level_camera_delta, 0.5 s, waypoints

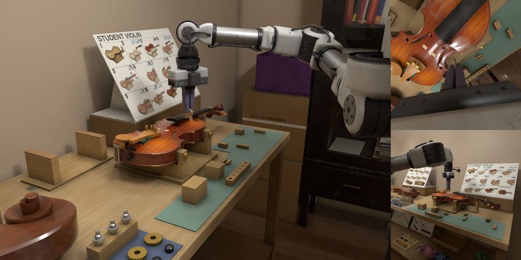R -21 290 1040, 0 100 -1, 85 0 53, 3. Base. Camera 464, 0 33 95, 100 0 0

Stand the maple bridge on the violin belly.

R422515499500445500498
